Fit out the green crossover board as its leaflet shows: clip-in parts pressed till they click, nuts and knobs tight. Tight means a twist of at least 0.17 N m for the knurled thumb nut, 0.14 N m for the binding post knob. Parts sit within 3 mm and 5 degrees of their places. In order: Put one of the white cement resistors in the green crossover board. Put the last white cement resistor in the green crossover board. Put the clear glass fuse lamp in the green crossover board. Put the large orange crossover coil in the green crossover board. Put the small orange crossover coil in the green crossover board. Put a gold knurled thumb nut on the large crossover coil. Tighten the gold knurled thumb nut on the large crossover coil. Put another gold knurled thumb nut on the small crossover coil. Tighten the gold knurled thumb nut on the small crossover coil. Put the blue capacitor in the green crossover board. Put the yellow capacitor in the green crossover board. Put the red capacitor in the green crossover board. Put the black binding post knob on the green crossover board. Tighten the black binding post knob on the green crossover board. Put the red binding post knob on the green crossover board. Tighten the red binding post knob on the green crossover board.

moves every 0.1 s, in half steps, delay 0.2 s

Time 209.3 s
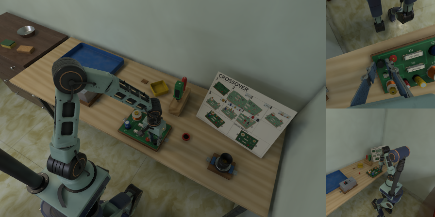C553 R490741375500600500406500535033e430609358

R500500500500396500500
R500500500498398501500
R499500498498398501500
R500500500501398502500
R500500500501398502500
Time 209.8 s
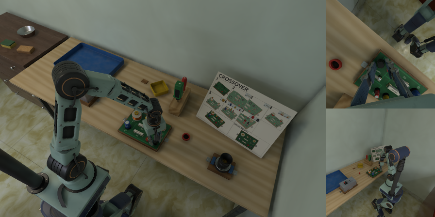C553 R490741375500600500419500441033e433608352

R500500500498400501500
R500500500498396501500
R502500499501396502500
R502500499501398502500
R500500500500398500500
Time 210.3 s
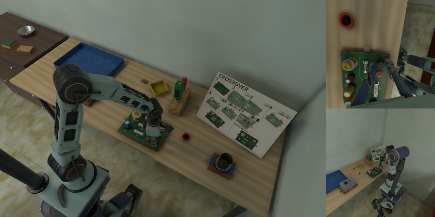C553 R490740375500600500505500400033e436607347

R500500500500398500500
R500500500498398501500
R500500500498398501500
R500500500500396500500
R500500500500396500500
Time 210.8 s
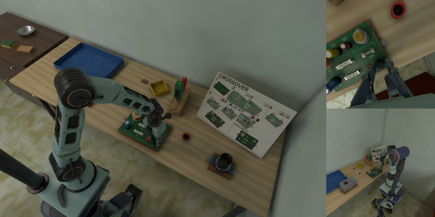C553 R490740375500600500586500449033e439607343

R500498500498398501500
R500500500500396503500
R500500500501398502500
R500500500500398500500
R500500500500396500500
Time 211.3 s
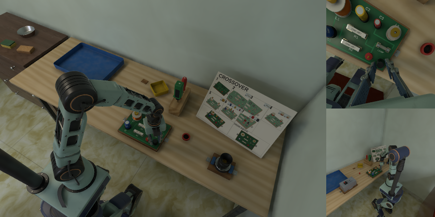C553 R490740375500600500590500544033e441607339

R500500500500402500500
R500500500500440500500
R500500500500480500500
R500500500
R500500500500502500467
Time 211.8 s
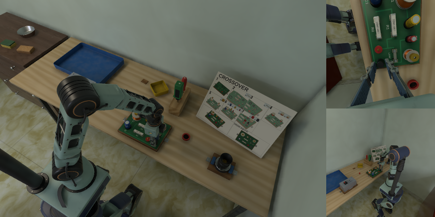C553 R490740375500600500534500594033e443607336

hold
hold
hold
hold
hold
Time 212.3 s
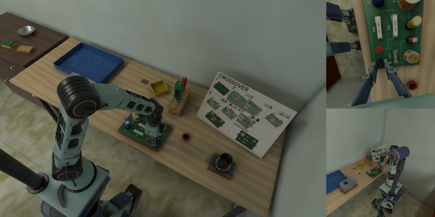C553 R490740375500600500535500594023e443607336

R500500500500506500500
R500500500500544500500
R500500500500584500500
R500500500500598500500
R500500500500602500500
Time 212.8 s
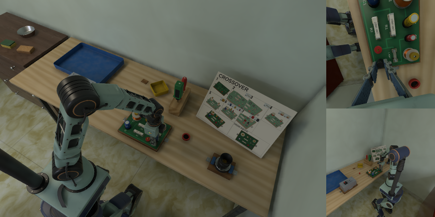C553 R490740375500600500548500588023e443607337

R500500500500602500500
R500500500500604497500
R500500500500604497500
R501500502500602497500
R501500502499602498500
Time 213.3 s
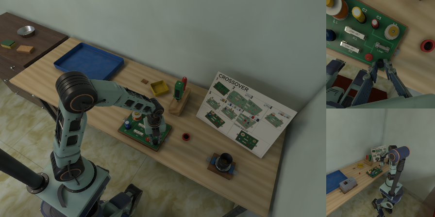C553 R490740375500600500600500500023e440607342

R501500502500604497500
R501500502500602497500
R501502502500602497500
R501502502499604498500
R501502502499602498500
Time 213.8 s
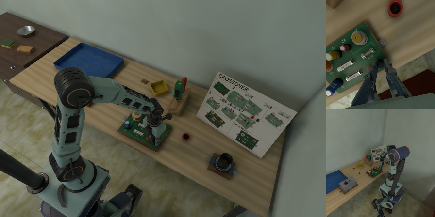C553 R490740375500600500555500416023e437607346

R502502499499604498500
R502502499500604497500
R502502499499604498500
R502502499499602498500
R502502499499604498500
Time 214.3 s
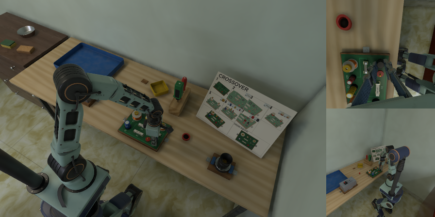C553 R490740375500600500460500408023e434608351

R502502499499604498500
R502502499499602498500
R502502499499604498500
R502502499499604498500e488504517
R500502500499602498500
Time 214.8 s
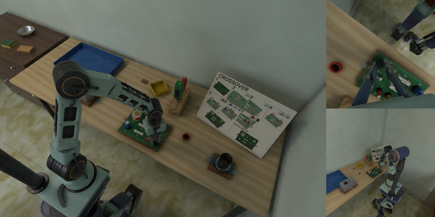C553 R490741375499600500401499483023e431609356

R500502500499604498500
R500502500499604498500
R500502500499604498500
R500502500499596498500
R500502500499558498500
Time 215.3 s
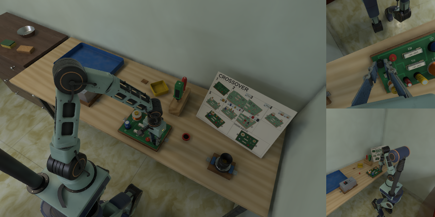C553 R490741375499600501432499573023e428611362

hold
R500502500499502498500
hold
R500500500497500500510
hold
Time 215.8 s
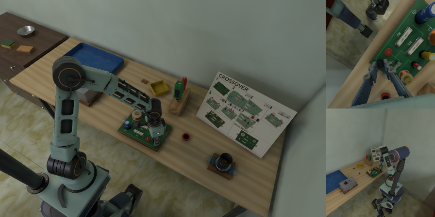C553 R490741375500600501462499593023e426612365

hold
hold
R500502500500492500500
R500502500500456500500
R500500500500418500500
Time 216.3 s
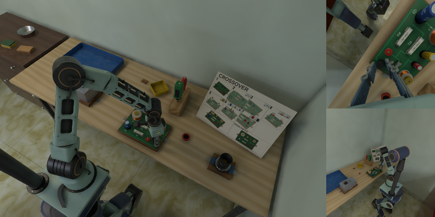C553 R490741375500600500462500592033e426612365

R499498498501400502500
R500500500501396502500
R500500500500396500500
R500500500500398500500
R500500500500398500500
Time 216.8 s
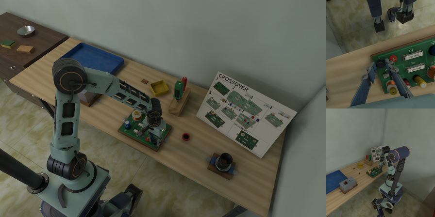C553 R490741375500600500406500535033e430609358

R500500500498396501500
R500498500500398503500
R500498500501398502500
R500500500500398500500
R500500500500396500500
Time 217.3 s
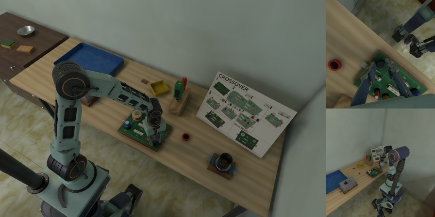C553 R490741375500600500419500441033e433608352

R500500500500396503500
R500500500500398503500
R501500502500398500500
R500500500500396500500
R499500498500398500500
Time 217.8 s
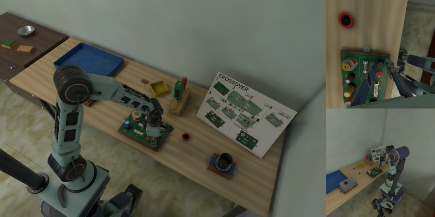C553 R490741375500600500505500400033e436607347

R500500500500396500500
R500500500498396501500
R500500500498398501500
R500500500500398503500
R500500500501396502500
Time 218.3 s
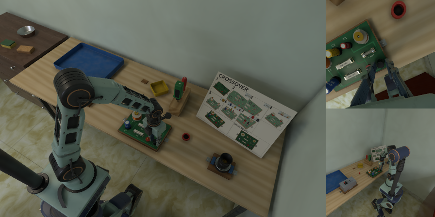C553 R490741375500600500586500449033e439607343

R501500502500398500500
R500500500500398500500
R500500500498398501500
R500500500498398501500
R500500500501396502500
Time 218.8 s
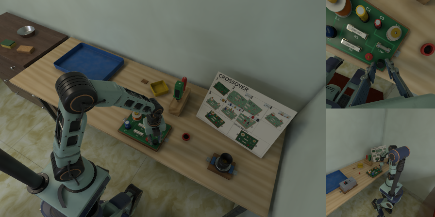C553 R490740375500600500590500544033e441607339

R500500497501404502500
R500500500500442500500
hold
R500500500500498500500
R500500500500500500467
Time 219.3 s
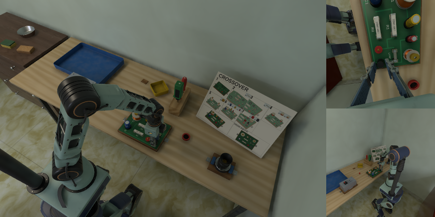C553 R490740375500600500535500594033e443607336

R500500500
hold
hold
hold
hold
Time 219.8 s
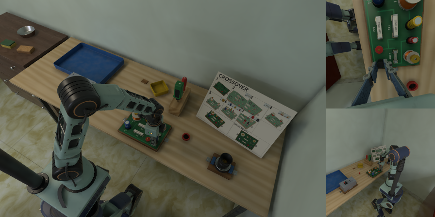C553 R490740375500600500534500594023e443607336

R500500500500508500500
R500500500500544500500
R500500500500582500500
R500500500500600500500
R500500500502604499500
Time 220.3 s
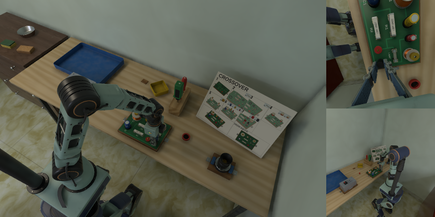C553 R490740375500600500555500583023e442607337

R500500500500602497500
R500500500499602498500
R500500500499602498500
R500500500500602497500
R500500500500604497500
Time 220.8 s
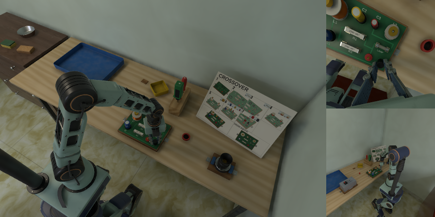C553 R490741375500600500600500500023e440607342

R500502500499604498500
R500502500499602498500
R500502500500600497500
R500502500499604498500
R500502500499604498500
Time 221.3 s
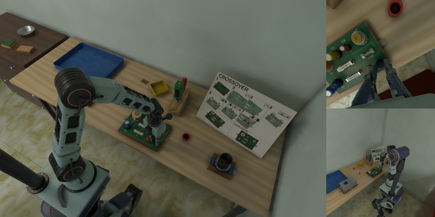C553 R490741375499600500555501416023e437607346

R500502500499602498500
R502502499499602498500
R502502499499602498500
R500502500499602498500
R500502500499604498500
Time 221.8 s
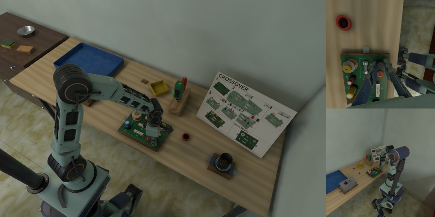C553 R490741375500600500460500408023e434608350

R502502499499602498500
R502502499499602498500
R502502499499604498500
R500502500499602498500
R500502500499604498500e487506520
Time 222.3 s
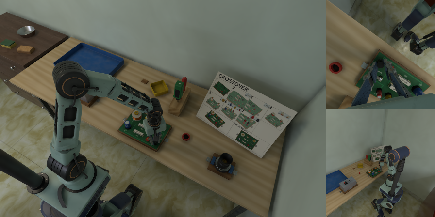C553 R490741375499600500402500482023e431609356

R500502500499604498500
R500502500499602498500
R500502500499604498500
R500502500499598498500
R500502500499560498500
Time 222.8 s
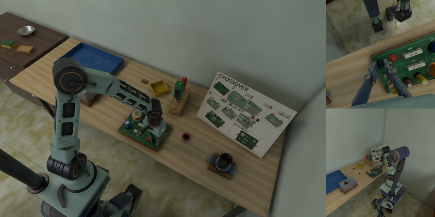C553 R490741375499600501431499573023e428611362

hold
hold
hold
R500502500499500498510
hold
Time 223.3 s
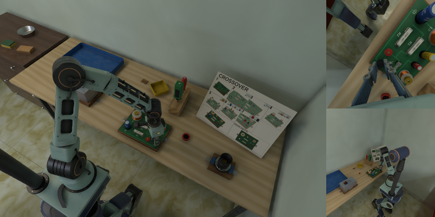C553 R490741375500600501462499592023e426612365

hold
hold
R500500500500476500500
R500500500498434501500
R502498499498406501500
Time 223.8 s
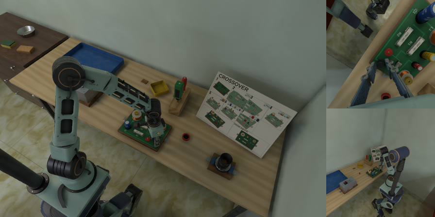C553 R490741375500600500460500591033e426612365

R500498500501398502500
R500500500501398502500
R500500500500398500500
R500500500500398500500
R500500500498396501500
